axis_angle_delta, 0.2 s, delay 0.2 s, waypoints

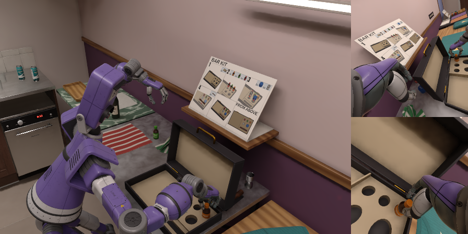R 511 -328 96, 2 4 -100, 96 29 3, 28, tips 15 25 124, 21 69 126, 4 68 125, -12 69 122. L 449 158 394, 10 -15 -98, -87 47 -16, 32, tips 16 -26 123, 21 -72 125, 4 -74 125, -12 -74 122. Base. Camera 31 -1184 1077, 32 82 -48, 93 -36 0

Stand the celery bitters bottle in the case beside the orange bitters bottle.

right position: 0.0 -0.3 3.0; gripper: 2.9; thumb: 0.0 0.0 0.0; index: 0.0 0.0 -0.1; middle: 0.0 0.0 0.0; ring: 0.0 0.0 0.0
left position: 0.7 2.9 -2.9; rotation: 0.07 0.16 0.98 7.7; gripper: 3.7; thumb: -0.1 0.6 0.1; index: 0.0 -0.1 0.1; middle: 0.0 0.1 0.0; ring: 0.0 0.1 0.0
base: -0.1 0.0 0.0
